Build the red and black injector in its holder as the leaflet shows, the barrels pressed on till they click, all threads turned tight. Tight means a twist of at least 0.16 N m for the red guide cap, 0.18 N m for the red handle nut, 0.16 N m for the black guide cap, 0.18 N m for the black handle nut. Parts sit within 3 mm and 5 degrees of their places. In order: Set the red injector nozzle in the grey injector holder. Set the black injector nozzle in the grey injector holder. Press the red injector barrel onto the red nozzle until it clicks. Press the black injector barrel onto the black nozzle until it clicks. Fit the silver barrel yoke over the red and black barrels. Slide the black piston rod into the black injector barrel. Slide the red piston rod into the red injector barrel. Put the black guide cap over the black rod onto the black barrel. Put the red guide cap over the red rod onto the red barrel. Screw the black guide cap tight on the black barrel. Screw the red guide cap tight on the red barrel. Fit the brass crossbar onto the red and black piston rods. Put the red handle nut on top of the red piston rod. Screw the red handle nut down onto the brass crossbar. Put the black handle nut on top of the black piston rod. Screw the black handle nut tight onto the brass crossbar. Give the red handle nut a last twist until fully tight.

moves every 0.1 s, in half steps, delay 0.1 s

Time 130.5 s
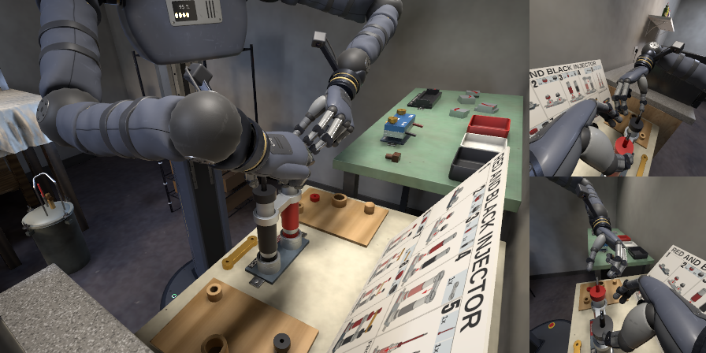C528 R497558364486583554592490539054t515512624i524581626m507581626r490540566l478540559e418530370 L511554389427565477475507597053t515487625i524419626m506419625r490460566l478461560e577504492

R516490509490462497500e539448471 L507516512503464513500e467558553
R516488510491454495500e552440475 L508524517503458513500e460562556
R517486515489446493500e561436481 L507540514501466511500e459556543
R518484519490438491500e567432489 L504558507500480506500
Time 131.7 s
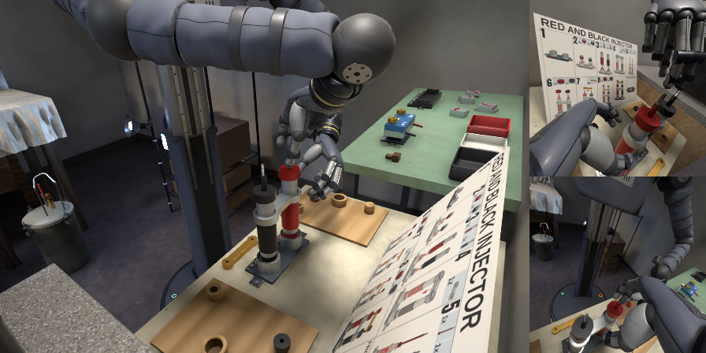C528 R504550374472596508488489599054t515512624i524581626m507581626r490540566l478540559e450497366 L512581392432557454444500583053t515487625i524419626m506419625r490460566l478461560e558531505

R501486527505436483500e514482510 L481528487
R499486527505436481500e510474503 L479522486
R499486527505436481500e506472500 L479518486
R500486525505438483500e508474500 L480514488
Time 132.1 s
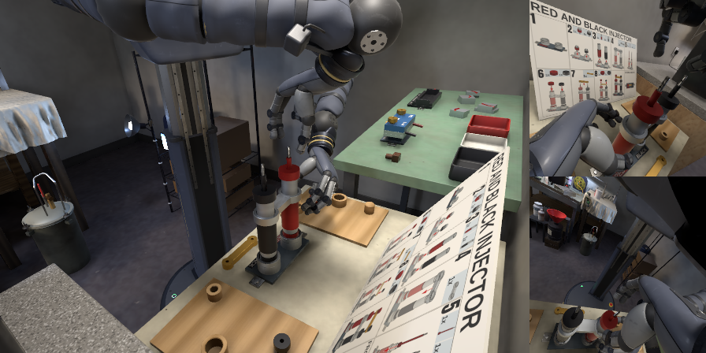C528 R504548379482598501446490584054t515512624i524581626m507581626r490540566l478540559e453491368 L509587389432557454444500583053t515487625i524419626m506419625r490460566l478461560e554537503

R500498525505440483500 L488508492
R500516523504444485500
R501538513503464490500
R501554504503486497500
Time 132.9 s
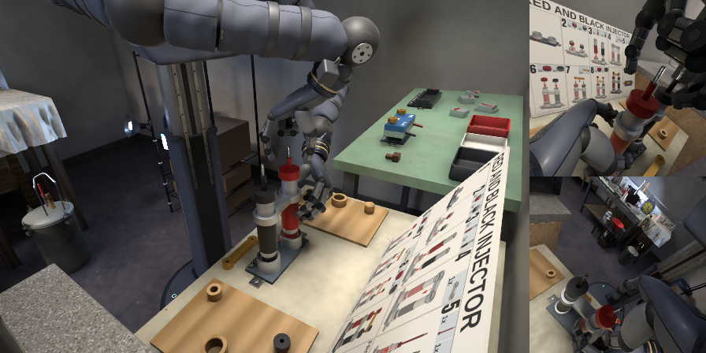C528 R505560386500600500408500538054t515512624i524581626m507581626r490540566l478540559e455495370 L505590387432557454444500583053t515487625i524419626m506419625r490460566l478461560e551539501

R500526500
R500508500
hold
hold
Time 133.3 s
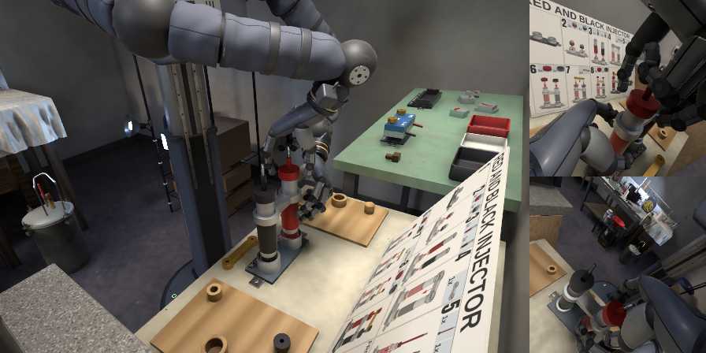C528 R505567386500600500408500539054t515512624i524581626m507581626r490540566l478540559e455499371 L505589387432557454444500583053t515487625i524419626m506419625r490460566l478461560e551539501

Rt500508500i500492500m500494500 L501498498t500493500i500508500m500508500
R502500501t500511500i500489500 Lt500488500i500512500m500512500
R502502501t500506500i500494500m500494500 Lt500488500i500512500m500512500
R499504502500508500500t500504500m500494500 L498502499t500495500m500506500
R500502500498548499500t500506499i499494499m500496499 Lt500495499i499505499m500504499
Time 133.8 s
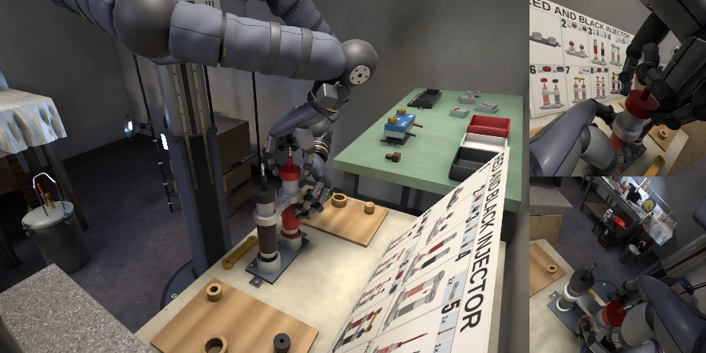C528 R505567386500600500408500539039t515520625i524573626m507575626r490540566l478540559e456499372 L506589387432557454444500583034t515478625i524429626m506429626r490460566l478461560e552539501

R499502498500592500500t502522494i498486497m499490496r500500498l501500498 Lt502478494i498512497m500510496r500500498l501500498
R497502495500612500500t504535487i498480494m499484493r500500497e431522457 Lt504464486i498519493m499517492r500500497
R497500497500616500500t505537486i498479494m499482493l501500497 Lt504460483i497521492m499520491l501500497
R498500499501616498500i497479494m499482494r500500497e399522452 Lt504460483i497523492m499522491r500500497
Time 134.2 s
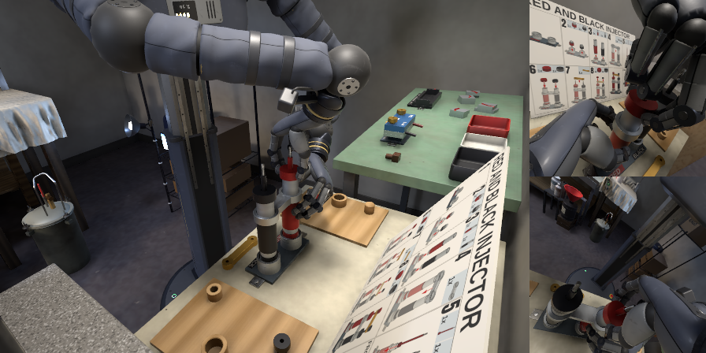C528 R505567386500600499444500583035t515522624i524571625m506573625r490540564l479540558e447503366 L505589387432557454444500583030t516476624i524431626m506430625r490460564l479461558e551540501

R498500499501616498500t504534488i497480494r500500497l500500498 L501500502r500500497l501500498
R496500499501616498500t504528491i497483496m500485496r500500497l500500498e390514462 L501504502t504462484i497522493m499521492l500500498
R496500499501614498500t503522494i498486497m501489497r500500497l500501498 L499506502t503466487i497520494m499518493r499500497l500500498
R498500499501604498500t503516497i498489498m501492498l500501498 L501506502t502473491i498516496m500515495l500500498
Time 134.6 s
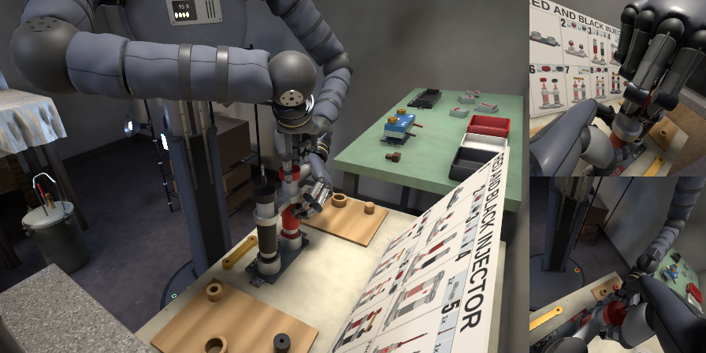C528 R504567386499600499528501596034t514523624i525571625m505573625r491540560l479540555e424507357 L505590387432557454444500583029t516475624i524431626m506430625r491460561l479461555e551539501

R498500499501590498500t503511498i498491498m500493498r500501497l500501498 Lt502478493i499514496m500513496r500499497l500499498
R498500499500582500500t502507499i498493499m500495499l500501498 Lt501482495i498512497m500511497l500499498
R498502501500580500500t502506499i499494499m500496499e460512502 Lt500485496i498511497m499509497r500499498l500499498
R498502501500578500500t501509498i499492498r499502499 L501506502502498499500t500483496m499511497
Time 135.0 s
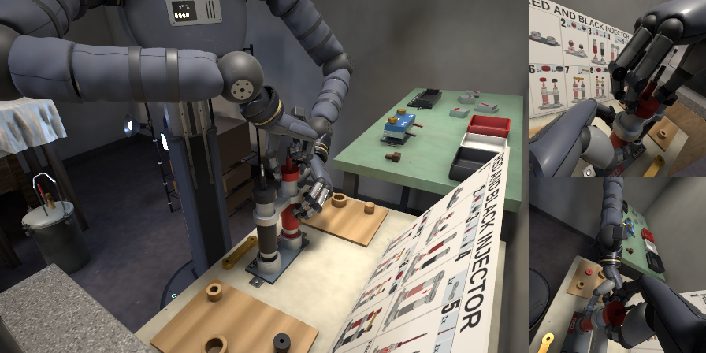C528 R504567386499600500584501554036t515521624i524572626m506573625r491541557l478541552e409507354 L505590387432557453444500583030t516476624i525431626m507430625r490459558l479460553e551540501

R498502501498580499500t502514497i499490498m500493498 Lt501476493i498514496m499513496r499499499l500499499
R498502501498586499500t502519495i498488497m500490497 Lt502469490i497517495m499516494
R499500502498594499500t503525493i498485496m500488496 Lt502465487i497519494m499518493r500498499
R499502502498604501500
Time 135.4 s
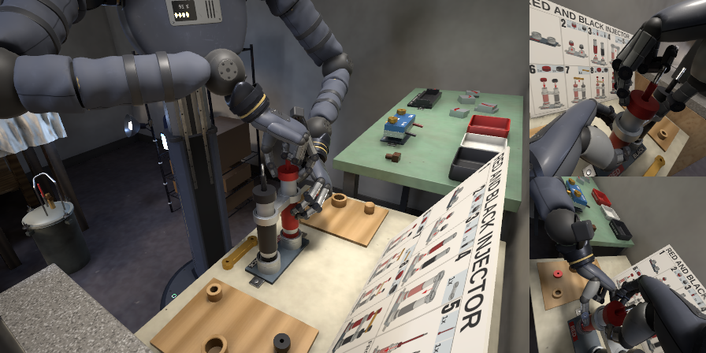C528 R504567386500600501600500495035t515522624i524571626m506573625r490543556l478542552e405515358 L505590387433557453443500582030t516476624i524432626m506431625r490458556l478459551e551540501

R501502502498612501500l500500499
R501500502498616501500t503523494e578562563 Lt502467488i497518494m500517494
R501500502498614501500 Lt502469489i497517495m500516494
R499500502498578501500t503522494i497486497m499489497 Lt502471491i498516496m499515495
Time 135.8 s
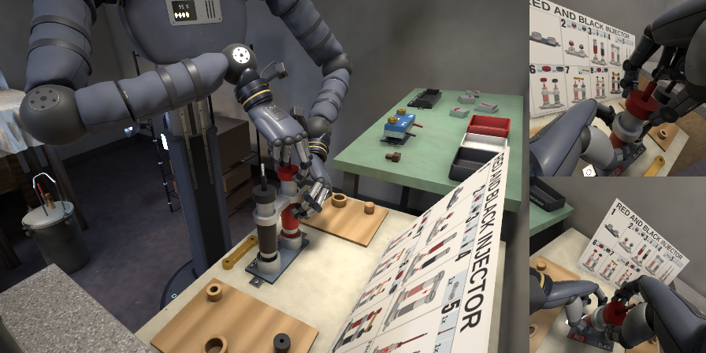C528 R504567387500600501564501423035t515522624i525571625m507573625r490543556l478542551e416530369 L505590387433557453443500582030t516476624i524432626m506431625r490457556l478459551e551540501

Rt503520495i497487497m499490497 Lt501473492i498515496m499514496
R498500499499506502500t503518496i498488498m500491498r500501499 Lt501475493i498514496m499513496
R498500499t503513497i499490498m500493498 Lt501478493i498512496m500511496
Rt502512498i499491498m500494499 Lt501481495i498511497m499510497
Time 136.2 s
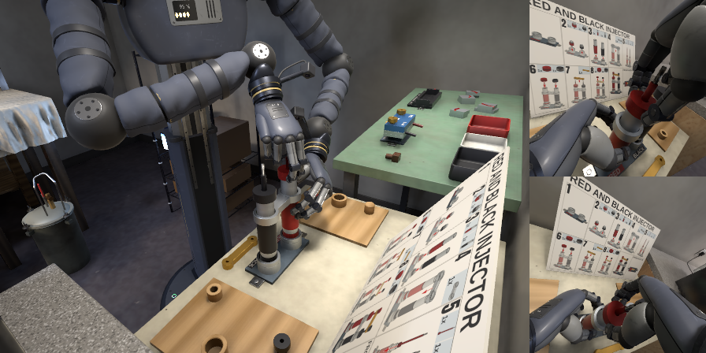C528 R504567387500600500534500406035t515522624i524571626m506573625r490543556l478542551e424535376 L505590387433557453443500582030t516477624i525432626m507431625r490457556l478459551e551540501

Rt500506499i499495499m500497499 Li498510497
R502498501t499501500i499500500m499500500 Lt501474492i497514496m499513495
R500496500500474500500t500499500i500502500m500502500 Lt502469490i497516496m499515495
R499498498500426500500t500498500i500503500m500503500e444464448 Lt502468489i497517495m499516494
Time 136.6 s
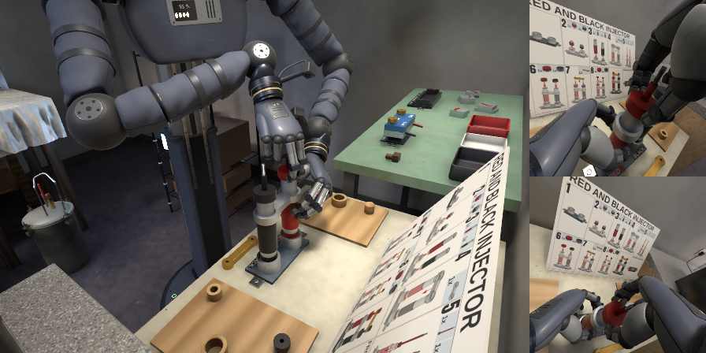C528 R504567387500600500533500406037t516521624i524572626m506573625r490544556l478542551e424535376 L505590387433557453443500582030t516477624i525432626m506431625r490457556l478459551e551540501

R497498497500394500500t500497500i500503500m500504500 Lt502466488
R497498497500384500500t499495500i500505500r500498502l500499501 Lt502468489
R498500499502386499500t499497500m500502500r500499503l500499503e437430442 Lt502469490
R501498498502394499500r500498506l501498506 Lt502471491i498516495m500514495
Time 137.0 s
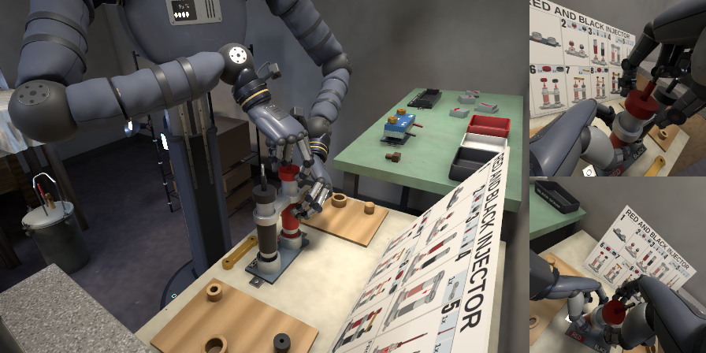C528 R504567386499600500580501440044t516518625i524576626m506577626r490543556l478542551e410525364 L505590386433557453443500582030t516476624i524432626m506431625r490457556l478459551e551540501

R503498497502402499500i499499500r500499504e486416453 Lt501474492i498514496m500513496
R503498497502412499500r500497504l500500502 Lt501476493i498513496m500512496
R501498496502422499500r500498503l500500502 Lt501477493
R503498497502424499500r500499503l501499502 Li498512496m499511496
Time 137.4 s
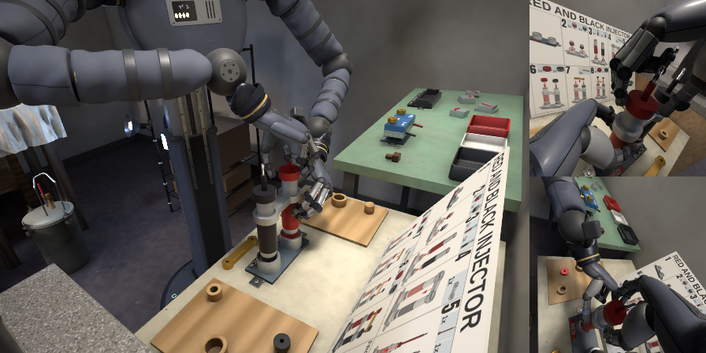C528 R504567386499600499598501522048t515516625i524578626m506578626r490540562l478539556e406508354 L505590387433557453443500582030t516477624i524432626m506431625r490457556l478459551e551540501

R503498497501424498500l501499503 Lt500478494
R502498499501422498500 Lt501475493i498514496m499513496
R502500499500416500500r500501501 Lt501469489i498517495m500516494
R504500501500400500500i500500499r500501501 Lt502467489i498518495m500517494
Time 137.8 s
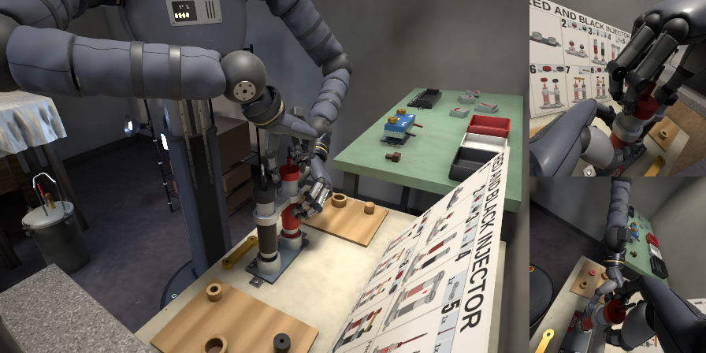C528 R504567386500600500570500572048t515516625i523578626m506578626r490539565l479539559e413504353 L505590387433557453443500582030t516476624i524432625m506431625r490457556l478459551e551540501

R504500501500388500500
R504500501500384500500e609488535 Lt501468489
R504500501500384500500 Lt501470490i497516495m499515495
R504500501499384502500 Lt501473491i497515495m499514495
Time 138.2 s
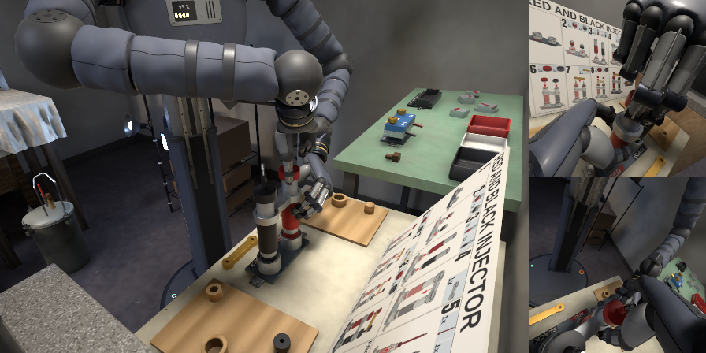C528 R504567386500600500507500600047t515516625i523578625m506578626r490540566l479539559e433504359 L505590387433557453443500582030t516476624i525432626m507431625r490457556l478459551e551540501

R501500502498384501500e594476550 Lt500475492i497514496m499513496
R501500502498384499500 Lt500476493i497513496m499512496
R500500500498398501500
R501500498498442501500
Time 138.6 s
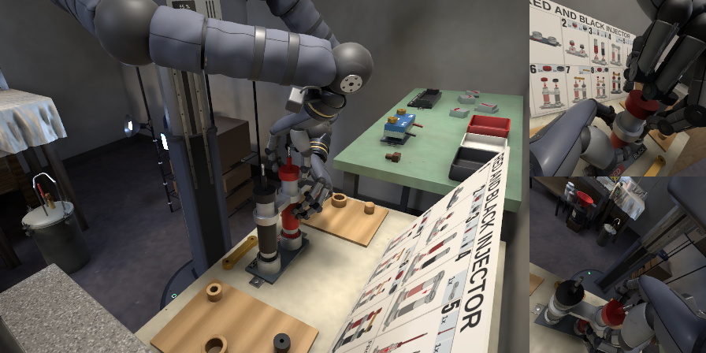C528 R505567386501600501421500561047t515516625i523578625m506578626r490540566l479539559e452500369 L505590387433557453443500582030t516477624i525432626m507431625r490457556l478459551e551540501

Lt500475492i498514496m499513496
R499502498498498499500
Lt501473492i498515496
Lt501472491i497516495m499515495
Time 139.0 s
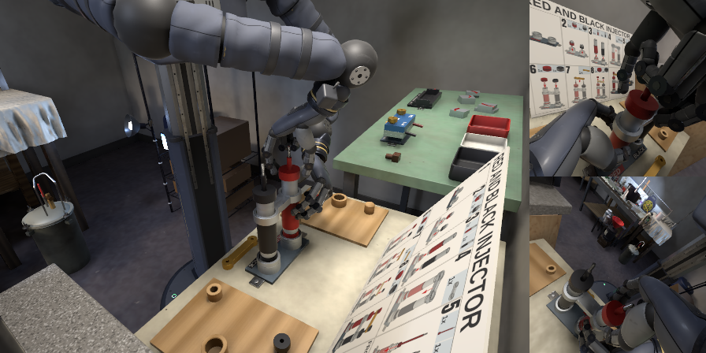C528 R505567386500600500408500539047t515516625i523578625m506578626r490540566l479539559e456499372 L505590387433557453443500582030t516476624i525432626m507431625r490457556l478459551e551540501

Rt500505500i500495500m500495500
hold
R502500499t500505500m500495500
Rt500504500i500501500m500496500
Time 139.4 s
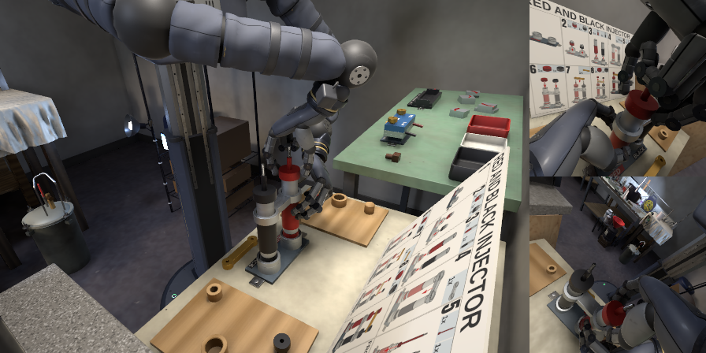C528 R505567386500600500408500539041t515519625i523575625m506574626r490540566l479539559e456499372 L505590387433557453443500582030t516476624i524432626m506431625r490457556l478459551e551540501

Rt501509498i500496499m500495498r500500499
R500500500t502521494i499489498m500489496r500500497l500501498
Rt503532488i498482496m500483493l501500497
Rt503532489r500500497l501501497
Rt503532489i498481496m500482494r500500497l501501497
R500500500r500500497
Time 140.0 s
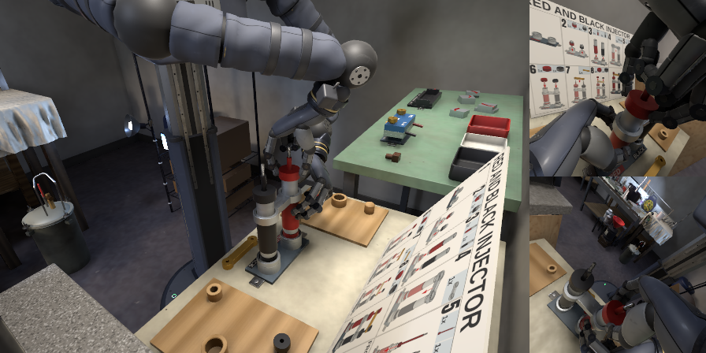C528 R505567386500600500408500539034t515524624i523573625m506572625r490540563l479539557e456499372 L505590387433557453443500582030t516476624i524432626m506431625r490457556l478459551e551540501

R501502498500514500500t503531489i499483496m499483494r500500497l500500498
R501504498500558500500t503528491i499485497m499486496r500500497l500500498
R499504498500598500500t503523493i498488497m500488496l500500498
R497504495500614500500t503519495i498490498m500490497r500501498l500501498e425526455
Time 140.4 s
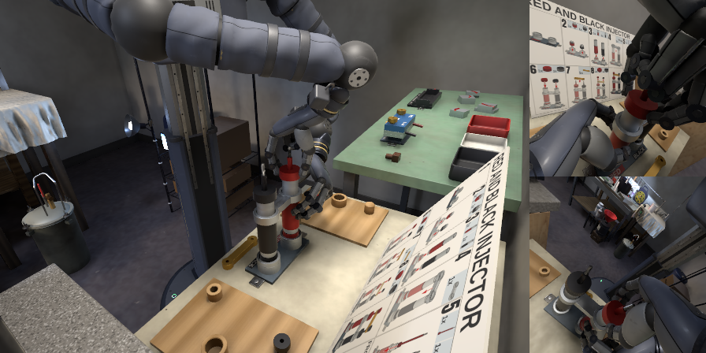C528 R505567386500600500417500556034t514523624i524573625m506572625r490540559l479540554e454500370 L505590387433557453443500582030t516476624i524432626m506431625r490457556l478459551e551540501

R497504495500618500500t503517496i499491498m500491497
R499504498500618500500t503516496l500501499
R499504498501616498500t503517496i499491498r499501499l500501499
R497504497501616498500t503521495i498489498m500489497
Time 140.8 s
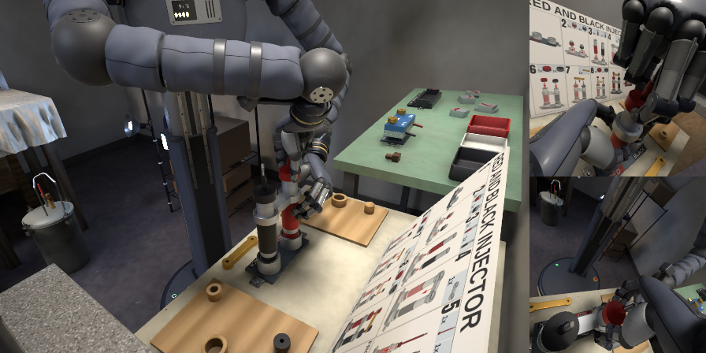C528 R505567386499600499489500599035t514522624i524573625m506572625r490541557l478541552e435506361 L505590387433557453443500582030t516476624i524432626m506431625r490457556l478459551e551540501

R497502497501614498500t504527492i498486497m499486496r500501499
R496502499501600498500t504531490i498484496m499484495r500502499
R498504499500586500500t504530490e437496487
R498502499500582500500t504528491m500485495e458482487
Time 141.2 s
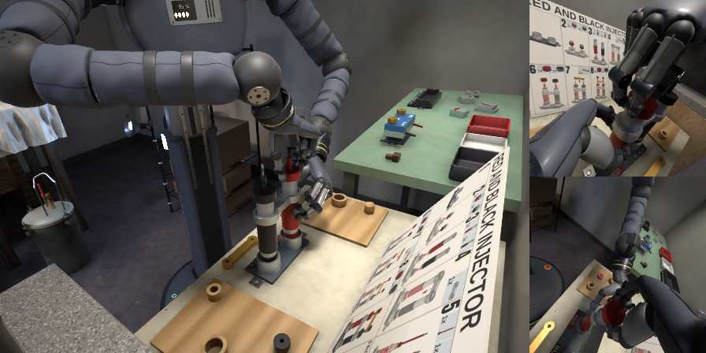C528 R504567386500600500559500581035t515523624i524573625m506572625r490542556l478542551e414510356 L505590387433557453443500582030t516476624i524432626m506431625r490457556l478459551e551540501

R498502501500580500500t504527492i498485497m500486496
R498504501500578500500t503525492i498486497m500487496 Lt500472491
R497504503500580500500t502524493i498487497m500488496
R498504501500588500500t502521494i499488497m500489496
